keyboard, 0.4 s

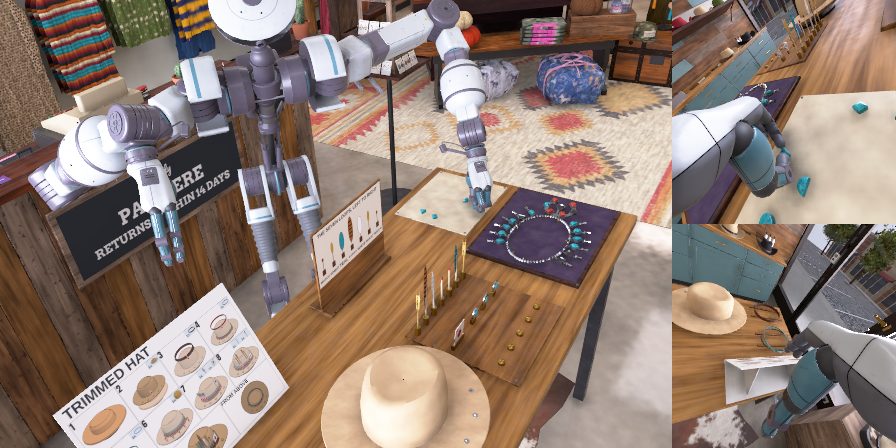R -418 678 1001, 0 100 0, 27 0 -96, 119, tips 21 -14 152, 30 130 154, 6 130 155. L 363 1063 1586, 2 100 -6, -17 6 98, 3, tips 24 -41 133, 27 -72 135, 9 -55 87. Base. Camera 1067, -6 56 83, 100 10 0

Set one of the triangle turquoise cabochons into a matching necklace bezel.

L> d9 r29 s4 q7 x3
